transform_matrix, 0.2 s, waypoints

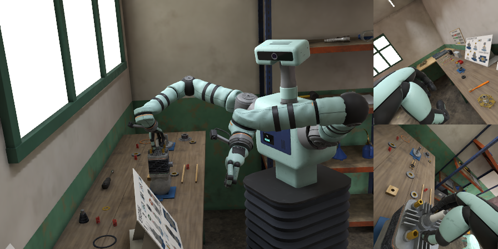R 380 -475 241, 0 -1 -100, -84 -55 0, 37, tips 12 16 104, 20 66 105, 5 65 106. L 550 405 412, 41 11 -91, -44 -85 -30, 13, tips 14 -21 91, 14 -57 91, 6 -36 62. Base. Camera 1076 1279 886, -42 -86 -28, -89 45 -7
right matrix: 0.549 -0.836 -0.002 0.380 -0.836 -0.549 -0.005 -0.475 0.003 0.005 -1.000 0.241; gripper: 0.037; thumb: 0.012 0.016 0.104; index: 0.020 0.066 0.105; middle: 0.005 0.065 0.106
left matrix: 0.803 -0.437 0.406 0.550 -0.516 -0.850 0.107 0.405 0.298 -0.296 -0.908 0.412; gripper: 0.013; thumb: 0.014 -0.021 0.091; index: 0.014 -0.057 0.091; middle: 0.006 -0.036 0.062
base: 0.000 0.000 0.000

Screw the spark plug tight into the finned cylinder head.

right matrix: 0.850 -0.527 -0.001 0.379 -0.527 -0.850 -0.006 -0.476 0.002 0.006 -1.000 0.241; thumb: 0.012 0.015 0.105; index: 0.020 0.065 0.105
left matrix: 0.803 -0.437 0.405 0.550 -0.517 -0.849 0.109 0.404 0.296 -0.297 -0.908 0.413; thumb: 0.014 -0.022 0.091; index: 0.014 -0.058 0.092
